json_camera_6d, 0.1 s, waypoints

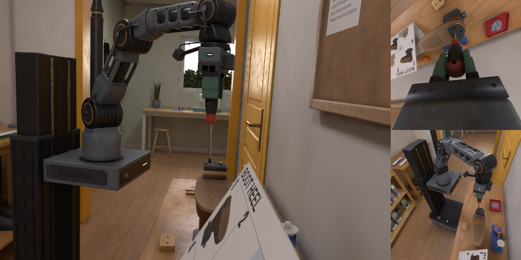R 42 -89 765, -4 99 13, 31 -11 95, 31. Base. Camera 390, 5 -99 -14
{"arm": {"position": [0.042, -0.089, 0.765], "rotation": [-0.950, -0.080, 0.301, 0.308, -0.107, 0.945], "gripper": 0.031}, "base": [0.000, 0.000, 0.000]}

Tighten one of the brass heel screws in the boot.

{"arm": {"position": [0.043, -0.086, 0.766], "rotation": [-0.881, -0.106, 0.461, 0.471, -0.096, 0.877], "gripper": 0.021}, "base": [0.000, 0.000, 0.000]}
